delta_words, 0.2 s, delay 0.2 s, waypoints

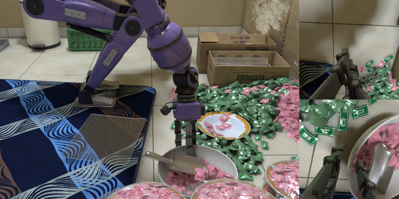R 130 652 874, 4 95 -31, 11 -31 -94, 32. L 60 529 1665, 9 100 2, 96 -9 26, 0. Camera 745, 0 47 88, 100 0 0

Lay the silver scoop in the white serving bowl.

R right 0 close 31 L right 0 cw 1
